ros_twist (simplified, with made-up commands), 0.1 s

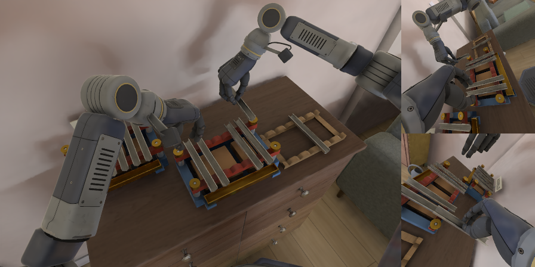R 545 -121 1068, 0 -3 -100, 11 99 -3, 0, tips 15 39 124, 24 52 125, 5 52 125, -10 43 56, -22 42 51. L 442 94 1132, 0 0 -100, -20 98 0, 26, tips 15 -26 124, 24 -67 125, 7 -67 126, -10 -40 66, -21 -39 59. Base. Camera 115 224 1588, 56 -28 -78, -53 -85 -7

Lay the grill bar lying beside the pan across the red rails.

right_twist: {linear: {x: -0.144, y: 0.140, z: -0.023}, angular: {x: 0.07, y: 0.02, z: 0.01}}
right_gripper: {position: 0.000}
right_thumb: {thumb_x: 0.000, thumb_y: 0.000, thumb_z: 0.000}
right_index: {index_x: 0.000, index_y: 0.000, index_z: 0.000}
right_middle: {middle_x: 0.000, middle_y: 0.000, middle_z: 0.000}
right_ring: {ring_x: 0.000, ring_y: 0.000, ring_z: 0.000}
right_little: {little_x: 0.000, little_y: 0.000, little_z: 0.000}
left_twist: {linear: {x: -0.006, y: 0.062, z: 0.040}, angular: {x: 0.02, y: -0.01, z: 0.34}}
left_gripper: {position: 0.026}
left_thumb: {thumb_x: 0.000, thumb_y: 0.000, thumb_z: 0.000}
left_index: {index_x: 0.000, index_y: 0.000, index_z: 0.000}
left_middle: {middle_x: 0.000, middle_y: 0.000, middle_z: 0.000}
left_ring: {ring_x: 0.000, ring_y: 0.000, ring_z: 0.000}
left_little: {little_x: 0.000, little_y: 0.000, little_z: 0.000}
cmd_vel: {linear: {x: 0.000, y: 0.000}, angular: {z: 0.00}}
